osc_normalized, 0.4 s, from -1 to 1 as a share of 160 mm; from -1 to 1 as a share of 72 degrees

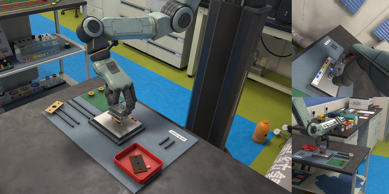R 580 12 99, 2 1 -100, -5 100 1, 63, tips 20 13 149, 30 95 150, 8 96 150, -13 51 68. Base. Camera 1066 585 641, -61 -57 -56, -71 70 8

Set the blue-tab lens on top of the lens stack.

[-0.005, -0.003, -0.028, 0.000, 0.000, 0.000, 0.16, 0.000, 0.000, 0.000, 0.000, 0.000, 0.000, 0.000, 0.000, 0.000, 0.000, 0.000, 0.000, 0.000, 0.000, 0.000]
